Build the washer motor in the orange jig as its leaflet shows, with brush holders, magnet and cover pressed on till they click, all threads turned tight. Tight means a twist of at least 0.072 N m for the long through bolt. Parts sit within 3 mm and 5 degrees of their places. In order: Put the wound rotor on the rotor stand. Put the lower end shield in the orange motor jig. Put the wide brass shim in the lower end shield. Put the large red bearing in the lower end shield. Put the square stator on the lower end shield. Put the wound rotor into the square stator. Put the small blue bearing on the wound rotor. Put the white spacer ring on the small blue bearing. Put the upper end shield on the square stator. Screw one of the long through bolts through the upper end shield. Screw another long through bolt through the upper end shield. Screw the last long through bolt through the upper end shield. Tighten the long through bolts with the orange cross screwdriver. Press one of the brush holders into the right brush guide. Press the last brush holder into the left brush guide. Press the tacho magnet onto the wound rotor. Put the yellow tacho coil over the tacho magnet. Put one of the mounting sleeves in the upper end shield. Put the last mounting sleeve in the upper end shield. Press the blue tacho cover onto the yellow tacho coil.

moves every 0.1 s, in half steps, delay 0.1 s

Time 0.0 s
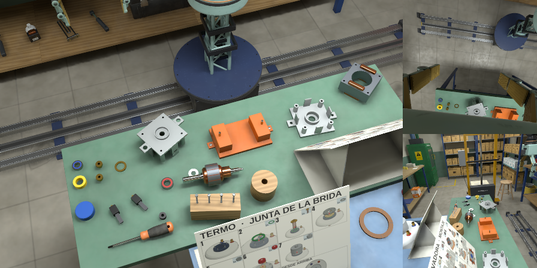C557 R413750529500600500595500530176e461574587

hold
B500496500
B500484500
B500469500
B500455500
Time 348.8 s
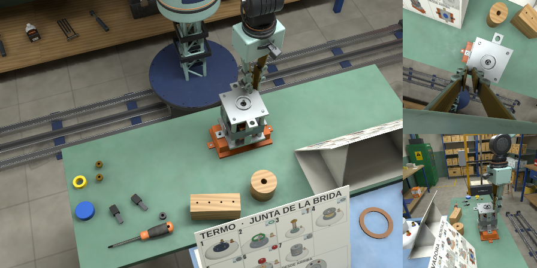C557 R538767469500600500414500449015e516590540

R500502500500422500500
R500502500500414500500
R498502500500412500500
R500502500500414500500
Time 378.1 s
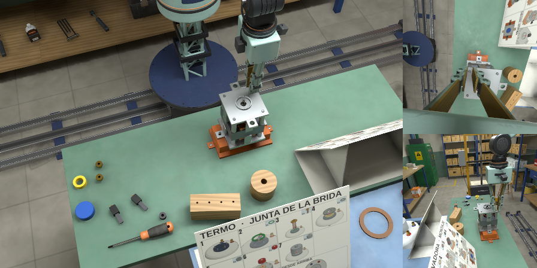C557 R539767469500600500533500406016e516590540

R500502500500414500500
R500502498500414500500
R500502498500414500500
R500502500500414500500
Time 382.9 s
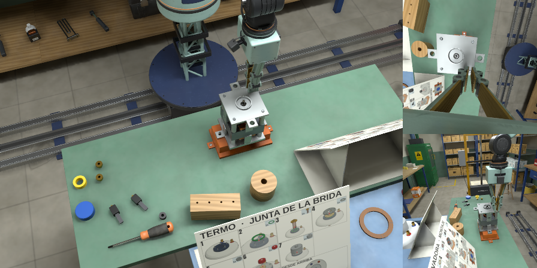C557 R538767469500600500482500598008e517590540

R502500500500586500500
R500500500500586498500
R500500500500586498500
R500500500500586500500
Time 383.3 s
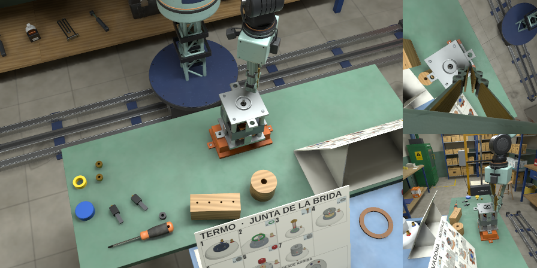C557 R538767469501600500549500587008e516590540

R502500500500586502500
R502500500500586500500
R500500500500586498500
R500500500500586498500
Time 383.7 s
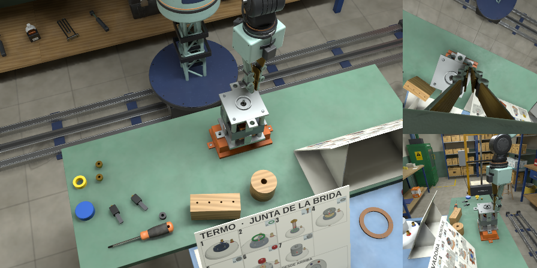C557 R538767469500600500591500542008e516590540

R500500500500586500500
R500500500500584500500
R502500500500586500500
R500500500500586500500
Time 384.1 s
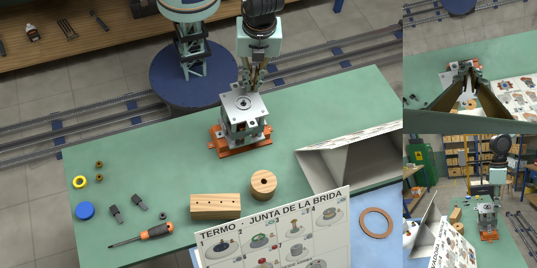C557 R538767469500600500598500482008e517590540

R500500500500586498500
R500500500500586498500
R500500500500586500500
R500500500500586500500
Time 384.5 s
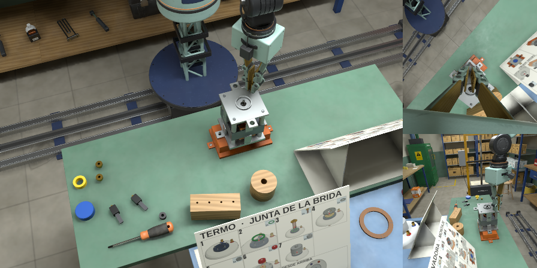C557 R538767469500600500574500433008e516590540

R500500500500586500500
R500500500500586498500
R500500500500586500500
R500500500500586500500
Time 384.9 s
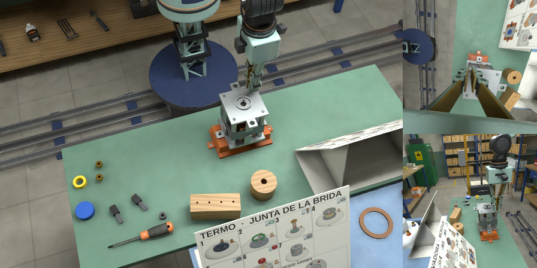C557 R538767469500600500514500401008e516590540

R500500500500586500500
R500500500500586500500
R500500500500586500500
R502500500500586500500
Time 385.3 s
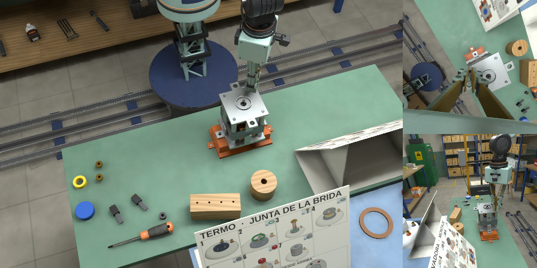C557 R538767469500600500461500408008e516590540

R500500500500586500500
R500500500500586500500
R500500500500566500500
R500500500500532500500
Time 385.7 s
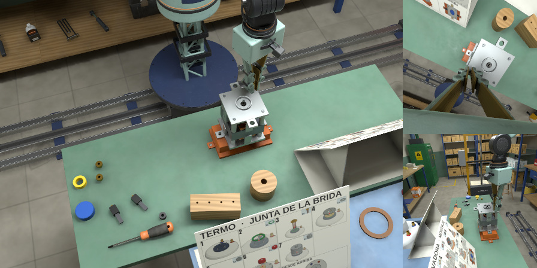C557 R538767469500600500416500446008e517590540

hold
hold
R500500500500500500510
R500500500500500500507
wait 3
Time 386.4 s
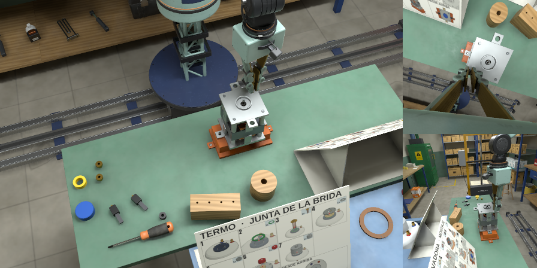C557 R538767469500600500412500453007e517590540

hold
R500502500500492500500
R500500500500462500500
R500502500500432500500
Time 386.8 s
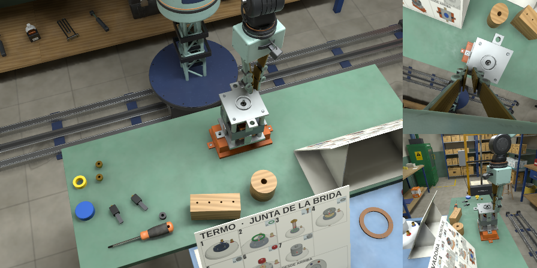C557 R538767469500600500417500444015e517590540

R500502500500416500500
R500502500500414500500
R500502500500418500500
R500502500500446500500
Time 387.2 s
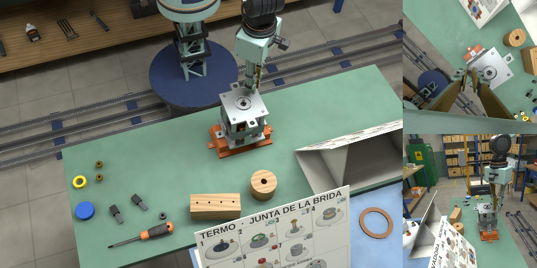C557 R539767469500600500457500410015e517590540

R500502500500478500500
hold
hold
R500502500500502500493
R500500500500502500493
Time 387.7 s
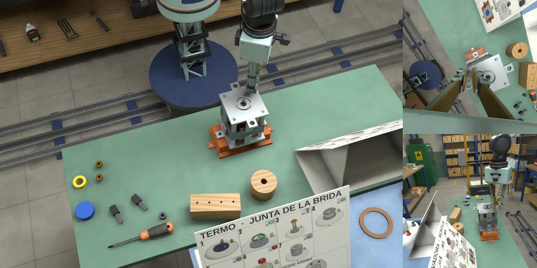C557 R539767469500600500473500404015e517590540

R500500500500500500493
R500500500500500500491
hold
hold
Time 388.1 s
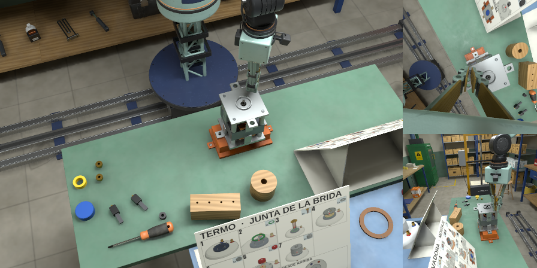C557 R539767469500600500473500404007e517590540

R500500500500504500500
R500500500500532500500
R500500500500564500500
R500500500500582500500
R500500500500586500500
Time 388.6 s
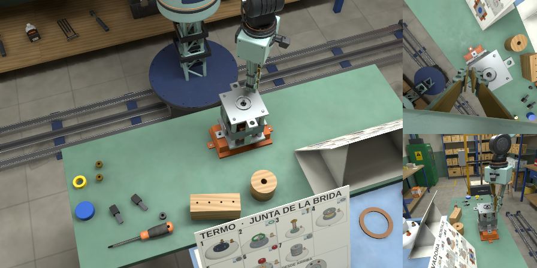C557 R539767469500600500453500412008e516590540

R500500500500584500500
R500500500500562500500
hold
R500500500500506500500
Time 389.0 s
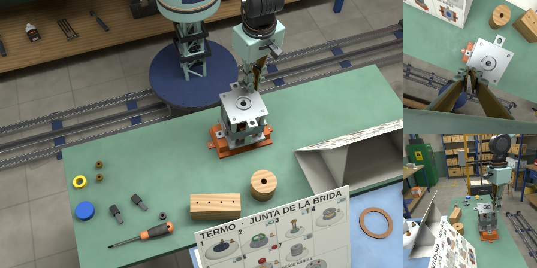C557 R538767469500600500413500450008e516590540

hold
R500500500500500500516
hold
hold
hold
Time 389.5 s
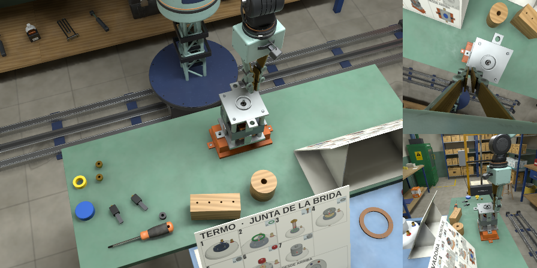C557 R538767469500600500412500453012e516590540

hold
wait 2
R500490500
R500474500
R498448496500498500500
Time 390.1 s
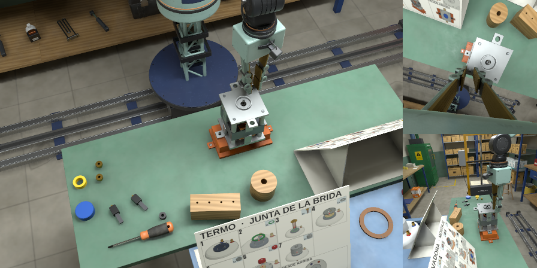C557 R539766469500600500412500453024e516590540

R493426493500496502500
R483422480502492502500
R474432465504486503500
R461460444505478505500
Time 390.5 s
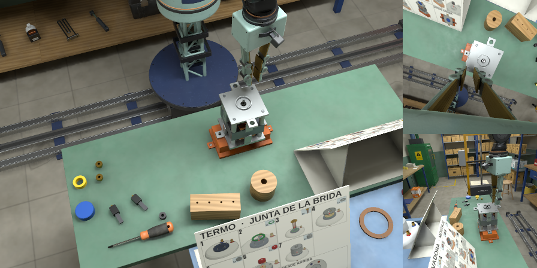C557 R537753468499600500413499450024e514584547

R449486430505472507500
R440514421505468507500
R437538415505466507500
R435550415503466510500
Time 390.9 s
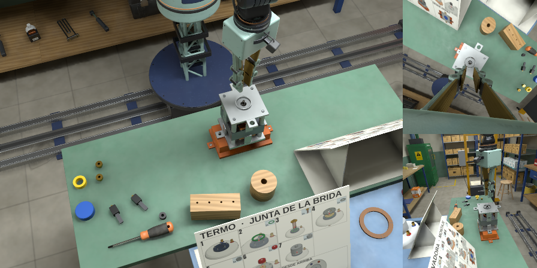C557 R526749452495600503426499433024e509592536

R437552417501466510500
R437554417499466510500
R437554417497466510500
R437554415495464511500
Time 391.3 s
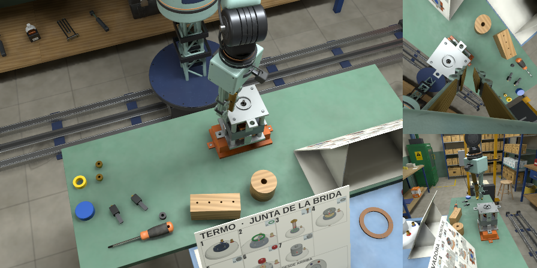C557 R515758438490599505442498419024e507602525

R437556415495464511500
R437556417496466513500
R435556417496466513500
R437554417493464511500
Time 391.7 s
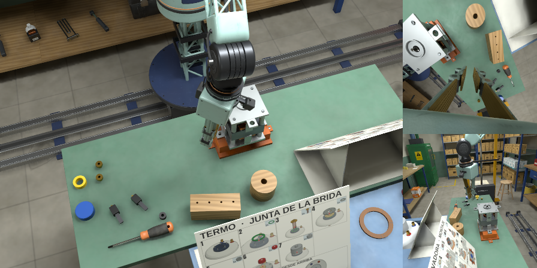C557 R503769421483599502464496407024e503616513

R437554415493464511500
R435554415493464511500
R437556415491464511500
R437556417491464509500
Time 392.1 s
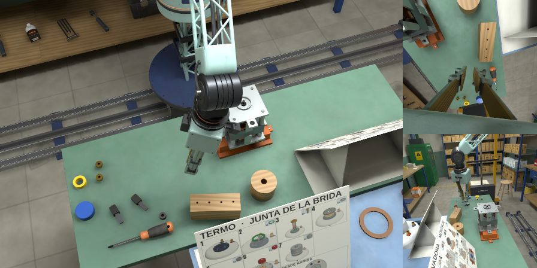C557 R491779404477597497488494401024e499630503

R437554417491464509500
R438556419491466509500
R442556422489466509500
R451550433489470507500
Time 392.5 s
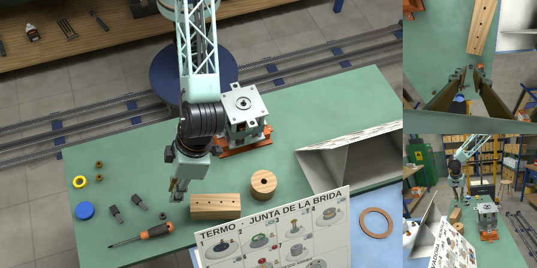C557 R477791385474596488515492401024e492648494

R461546446491476507500
R474536465493484505500
R483530478
R491518491494496503500
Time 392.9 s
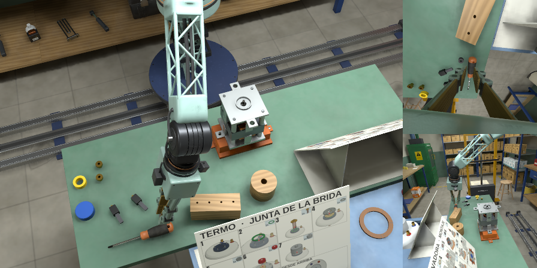C557 R471799376473595482529490405024e490655491

hold
hold
hold
R498506498500500500517
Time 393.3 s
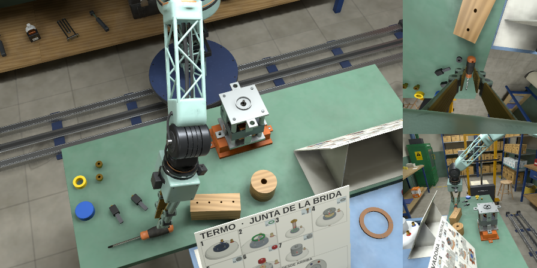C557 R470801375473594480530488405024e489657490

R496512497
R495514495
R495514495
R493522495498502500500
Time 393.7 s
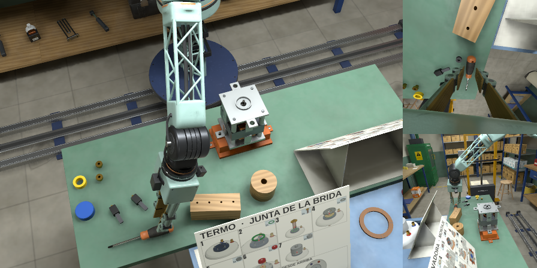C557 R469803374473594480530489405041e489658490

R491532495
R489540493
R489540491
R491532491
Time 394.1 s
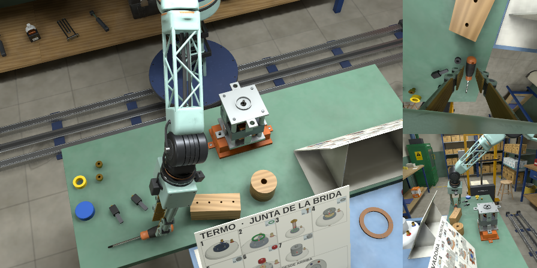C557 R467808373472594480529488405041e488663488

R493524495
R498510496
hold
hold
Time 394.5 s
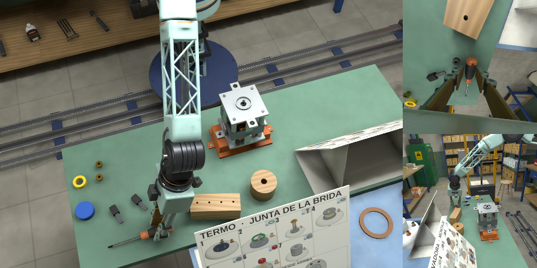C557 R466814371472594480529488405041e487668487

hold
R500500500500500500460
R500500500
hold
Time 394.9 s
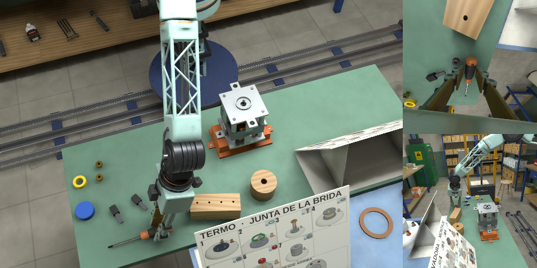C557 R466814371472594479530488405041e487668487

hold
hold
hold
R500496500
R500484500
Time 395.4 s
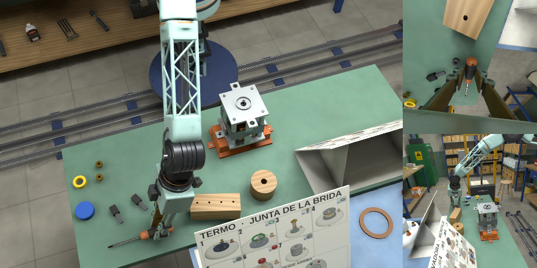C557 R466814371472594480530488405033e487668487

R500466502500500498500
R507440509501502494500
R515422520505504489500
R526412535508506481500
